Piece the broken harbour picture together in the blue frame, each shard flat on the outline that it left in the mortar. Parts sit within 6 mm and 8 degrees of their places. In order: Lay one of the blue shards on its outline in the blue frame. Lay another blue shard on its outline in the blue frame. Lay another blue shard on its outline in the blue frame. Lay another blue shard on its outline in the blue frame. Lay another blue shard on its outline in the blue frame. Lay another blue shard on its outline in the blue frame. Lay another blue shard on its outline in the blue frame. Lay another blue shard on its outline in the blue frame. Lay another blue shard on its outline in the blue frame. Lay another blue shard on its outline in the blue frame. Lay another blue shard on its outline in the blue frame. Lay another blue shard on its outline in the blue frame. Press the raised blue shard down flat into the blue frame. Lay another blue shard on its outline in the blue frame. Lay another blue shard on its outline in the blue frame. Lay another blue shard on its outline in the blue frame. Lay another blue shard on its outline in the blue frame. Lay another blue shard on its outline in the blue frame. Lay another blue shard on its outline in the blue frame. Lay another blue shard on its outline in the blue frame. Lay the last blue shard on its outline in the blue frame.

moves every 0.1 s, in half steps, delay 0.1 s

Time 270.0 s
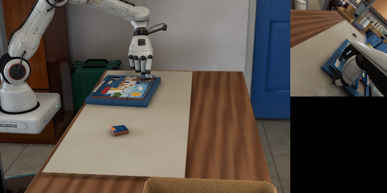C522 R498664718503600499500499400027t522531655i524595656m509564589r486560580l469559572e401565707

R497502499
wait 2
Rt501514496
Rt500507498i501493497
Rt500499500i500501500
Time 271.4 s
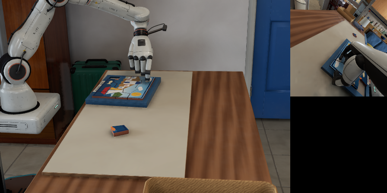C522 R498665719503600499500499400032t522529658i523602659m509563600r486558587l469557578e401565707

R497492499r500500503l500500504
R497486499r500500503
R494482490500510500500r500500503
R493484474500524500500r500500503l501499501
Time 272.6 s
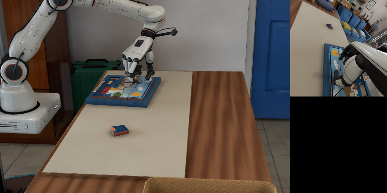C522 R492659687502600498431500427031t522530658i522603660m509562605r486557594l470555585e408566695

R477502405500558500500
R478502407501558502500
R477504410501556502500
R476502411500556500500
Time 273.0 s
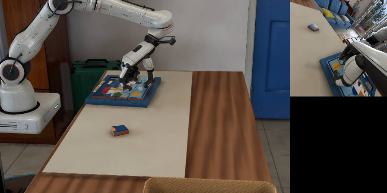C522 R488659667501600499407500464031t522530658i522603660m509562605r486557594l470555585e412568685

R476502411500554500500
R476502411501556502500
R476502411501556502500
R476504411500556500500
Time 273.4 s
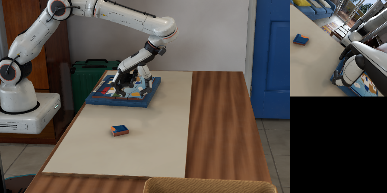C522 R484659647499600499400499506031t522530658i522603660m509562605r486557594l470555585e414571673

R476504411500556500500
R475504413500554500500
R475504413499556498500
R476502415499556498500
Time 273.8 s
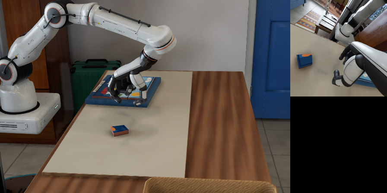C522 R479659627499600500412499547031t522530658i522603660m509562605r486557594l470555585e415576659

R475506413499556498500
R477512412499554498500
R479518420499554498500
R480524431499556498500
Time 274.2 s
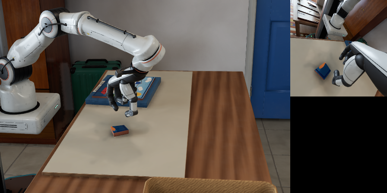C522 R475660608499600500440499580031t522530658i522603660m509562605r486557594l470555585e413582645

R484526447498546497500
R490522465498532497500
R494514485498518497500
hold
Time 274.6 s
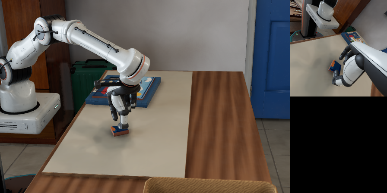C522 R473665596499600501468499595031t522530658i522603660m509562605r486557594l470555585e410586635

hold
hold
hold
hold
hold
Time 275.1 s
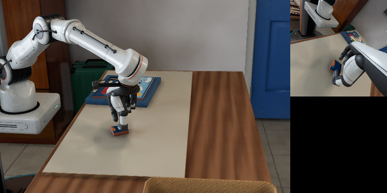C522 R473665596500600500469500595031t522530658i522603660m509562605r486557594l470555585e409585635

hold
R501510506500498500500
R505516509
R505520509500498500500
R500518504
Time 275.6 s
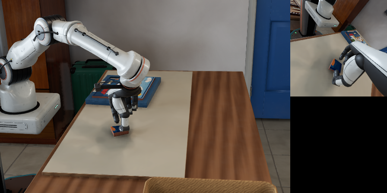C522 R475667597500600500468500595031t522530658i522603660m509562605r486557594l470555585e410586635

R497516504
R495512503
hold
hold
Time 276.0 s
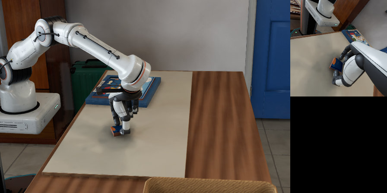C522 R475670597500600500468500595031t522530658i522603660m509562605r486557594l470555585e411587635

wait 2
Rt501505496i501495496
hold
Rt501504497
Ri501496500
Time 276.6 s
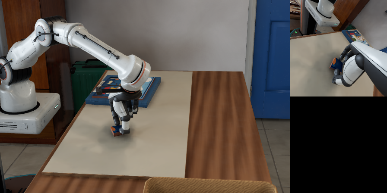C522 R475670597500600500468500595025t523534655i524599656m509562605r486557594l470555585e410587635

Ri501495500
Rt500499500i500498500
Rt500504499i500495499m500500499r500500498l500501499
Rm500500497r500500497l500501497
Rt501506499i501495499m500500496r500500496
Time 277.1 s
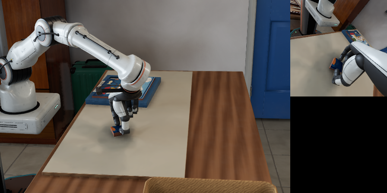C522 R475670597500600500468500595024t523533655i524596657m509562605r486557593l470556584e410587635

Rt501506498i501494498m500500496r500501496l500500497
Rt501507498m500500496l500501497
Ri501493498m500500496r499501497l500501497
Rt501508498r499501497
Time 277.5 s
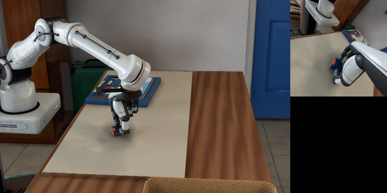C522 R475670597500600500468500595024t523534655i524596657m509562599r486558588l470557580e410587635

Rt500504499i500496499m500500499r500500499
R496500505t499500500i500500499m500500502r501500502l500499501
Rt500499500i500501500l500499502
R497500504t500498500i500502500
Rt500497500i500504500m500500501
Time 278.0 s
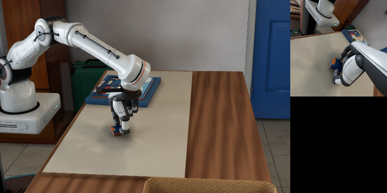C522 R475670597500600500468500595024t523533655i524596656m509562599r487558588l469556580e410587635

Rt500497502i499505502m500500503r499499502l501500502
Rt500499501m500500504r499500503
Ri499502501m500500504r499500503l500500502
Rm500500503r500500503l500500502
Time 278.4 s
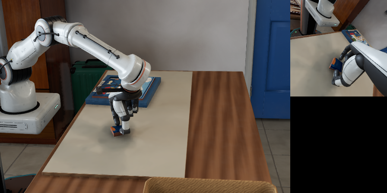C522 R475670597500600500468500595030t523530656i523602658m509562602r486558590l470556582e410587635

hold
R496500505m500500501r500499502l501499501
R497500506l501499501
R497500506
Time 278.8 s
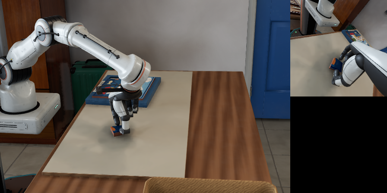C522 R475670597500600500468500595030t523531656i523602658m509562605r486557594l470555584e410587635

hold
hold
R496502505t501505498i501496498
Ri501495498
hold
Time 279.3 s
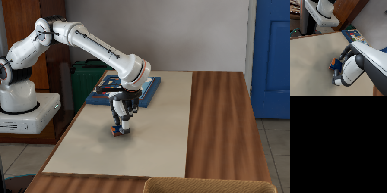C522 R475670598500600500468500595027t524533655i523600657m509562605r486557594l470555585e410587635

Rt499497501i500495500
Ri500495500
Rt500505499i500497499r500500499
Rt501512497i501494497m500500496r500500496l500501497
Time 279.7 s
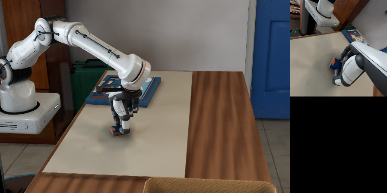C522 R475670598500600500468500595025t523532655i524594656m509562605r486557594l470555585e410586635

Rt502519495i502488495l501501496
Rt502517495m500500495r500500496
Rm500500495r500500496l501501496
Ri503485494r500500496
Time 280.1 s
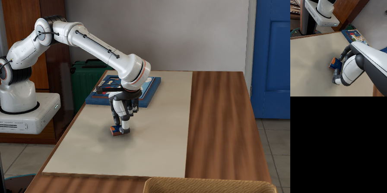C522 R475670598500600500468500595023t523535656i524597657m509562600r486557590l470556581e410587635

Rm500500496r500501496l501501497
Rm500500496r500501496l500501497
R495500503
R495496503m500500496r500501496l500501497
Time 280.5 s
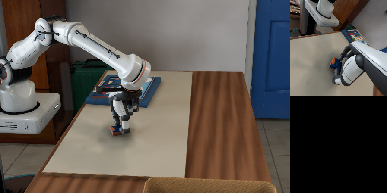C522 R475670598500600500468500595023t523535656i524596657m509562594r486558584l470558576e410587635

R497488504
R497476504m500501497r499501497l500501497
R494468510498494501500
R492464527498482501500m500502498r499502498l500501499
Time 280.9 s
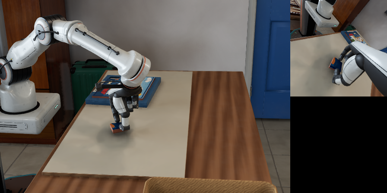C522 R475666598500600500467500594023t523535656i525596657m509562590r486558581l469559573e410586635

R491468551500468500500
R489472579500456500500
R486478602499448503500
R484484607499446503500
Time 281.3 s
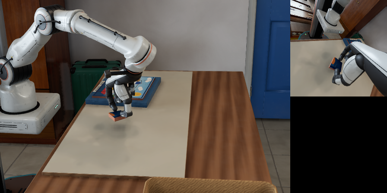C522 R474659610501600500443501582024t523535656i525596657m509564589r485560580l469560572e409579643

R484492607499444503500
R484498607502444503500
R484500607502446503500
R485502605502446503500
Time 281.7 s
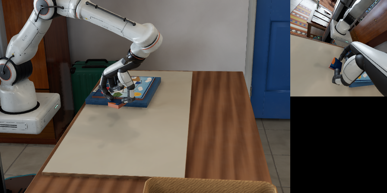C522 R471657633501600499415501552024t523535656i525596657m509564589r485560580l469560572e406568660

R485502605501446502500
R485502605501446502500
R484502607499444503500
R485502605499446503500
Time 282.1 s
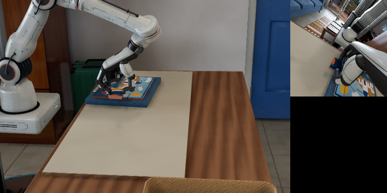C522 R468657656501600499401501513024t523535656i525596657m509564589r485560580l469560572e401561674

R486502602501446502500
R486500602503446501500
R486500602501448502500
R486502602501448502500
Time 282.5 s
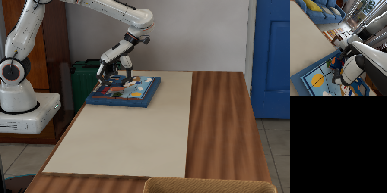C522 R465657679501600499404500471024t523535656i525596657m509564589r485560580l469560572e395557685

R486502602501446502500
R486500602503446501500
R486502602503446501500
R487504601502446499500
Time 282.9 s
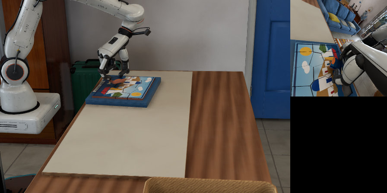C522 R462657702500600499424499435024t523535656i525596657m509564589r485560580l469560572e390556694

R487508596502448499500
R488512585503448501500
R489514568503452501500
R493512545502466499500
